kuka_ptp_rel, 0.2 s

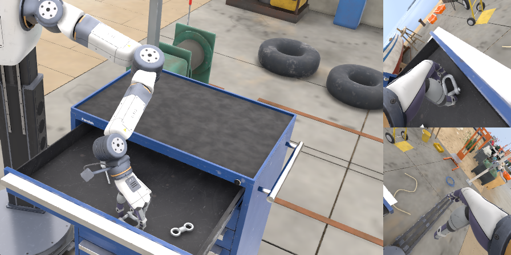R joints 110 15 -86 115 74 -96 98, 450 38 1198, 0 0 -100, 100 0 0, 96, tips 15 -12 123, 21 106 124, 4 106 125, -13 107 122, -28 104 102. L joints 36 73 -57 87 37 -63 88, 509 587 878, 0 0 -100, -51 -86 0, 42, tips 15 -7 124, 15 -83 125, 6 -45 63, -10 -43 56, -22 -41 51. Torso joints 774. Base. Camera 1444 745 1835, -84 -2 -55, -10 99 12

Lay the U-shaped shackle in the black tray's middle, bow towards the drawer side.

R: PTP_REL {A1 0.04, A2 -0.03, A3 0.03, A4 0.07, A5 0.03, A6 -0.05, A7 0.08}
L: PTP_REL {A1 1.01, A2 5.19, A3 2.06, A4 5.76, A5 3.77, A6 -3.14, A7 -1.42}
L: GRIP(27.2)
